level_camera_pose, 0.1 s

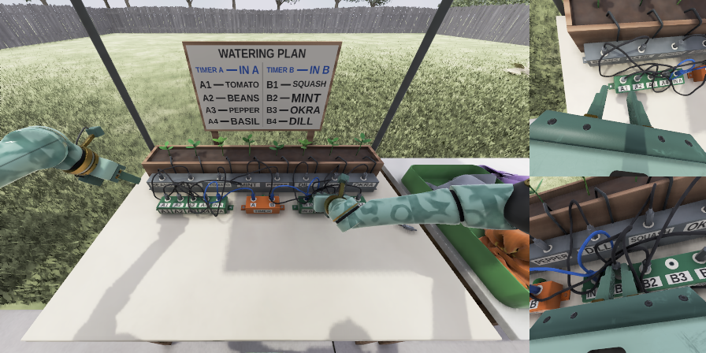R 212 501 432, 0 58 81, 100 -1 0, 13. L -419 380 399, 16 87 47, 94 1 -34, 34. Base. Head 0 43. Camera 574, 0 68 73, 100 0 0
R553625358500558581600499500013 L395595350516587547594501466034 B500500500 E500500

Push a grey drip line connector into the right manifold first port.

R554625359500558581600499500000
